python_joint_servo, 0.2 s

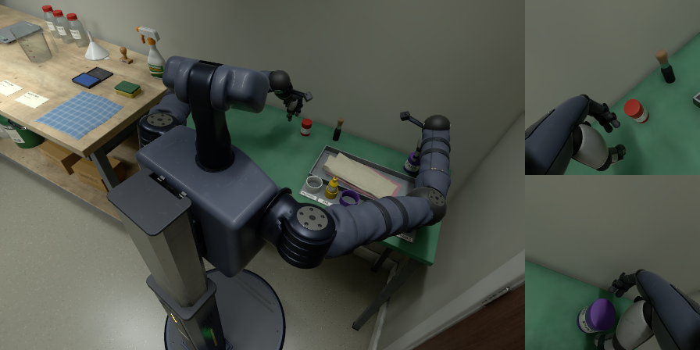R joints 78 34 -71 53 -121 60 -154, 757 -310 84, 0 0 -100, 100 -9 0, 68, tips 15 5 124, 24 88 125, 7 88 125, -10 40 66, -21 39 59. L joints 78 39 -75 103 48 -84 66, 599 150 112, 0 0 -100, -100 -9 0, 26, tips 15 -26 124, 23 -67 126, 6 -67 125, -10 -40 66, -21 -39 59. Torso joints 670. Base. Camera -247 -343 867, 53 39 -75, 62 -78 3
right.servo_j([1.367, 0.587, -1.244, 0.933, -2.105, 1.047, -2.682])
right.gripper.move(0.068)
right.move_thumb(0.015, 0.005, 0.124)
right.move_index(0.024, 0.088, 0.125)
right.move_middle(0.007, 0.088, 0.125)
right.move_ring(-0.010, 0.040, 0.066)
right.move_little(-0.021, 0.039, 0.059)
left.servo_j([1.358, 0.682, -1.316, 1.801, 0.842, -1.463, 1.159])
left.gripper.move(0.026)
left.move_thumb(0.015, -0.026, 0.124)
left.move_index(0.023, -0.067, 0.126)
left.move_middle(0.006, -0.067, 0.125)
left.move_ring(-0.010, -0.040, 0.066)
left.move_little(-0.021, -0.039, 0.059)
torso.move(0.670)
base.move(0.000, 0.000, 0.000)

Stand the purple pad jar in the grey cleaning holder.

right.servo_j([1.340, 0.581, -1.252, 0.925, -2.115, 1.014, -2.671])
right.gripper.move(0.056)
right.move_thumb(0.015, 0.015, 0.124)
right.move_index(0.024, 0.079, 0.125)
right.move_middle(0.007, 0.080, 0.125)
left.move_thumb(0.015, -0.027, 0.125)
left.move_index(0.024, -0.067, 0.126)
